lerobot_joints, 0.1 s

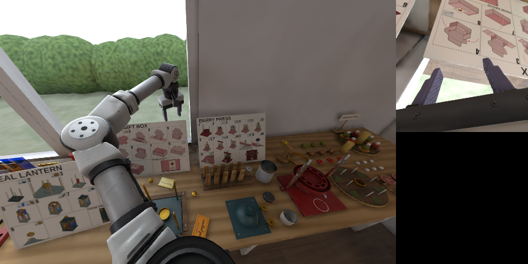R joints -43 108 86 75 81 94 118, 859 50 304, 14 6 -99, -48 88 -1, 68. Torso joints 671. Base. Head -7 39. Camera 255 -10 674, 77 -9 -63, -12 -99 0
{"j1.pos": -42.8, "j2.pos": 107.7, "j3.pos": 86.0, "j4.pos": 75.0, "j5.pos": 81.0, "j6.pos": 93.6, "j7.pos": 117.8, "grip.pos": 62, "t1.pos": 671.0, "forward.pos": 0.0, "left.pos": 0.0, "turn_left.pos": 0.0, "pan.pos": -7.0, "tilt.pos": 38.9}

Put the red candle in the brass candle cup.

{"j1.pos": -42.8, "j2.pos": 107.7, "j3.pos": 86.0, "j4.pos": 75.0, "j5.pos": 81.0, "j6.pos": 93.6, "j7.pos": 117.8, "grip.pos": 62, "t1.pos": 671.0, "forward.pos": 0.0, "left.pos": 37.1, "turn_left.pos": 0.1, "pan.pos": -7.1, "tilt.pos": 38.9}
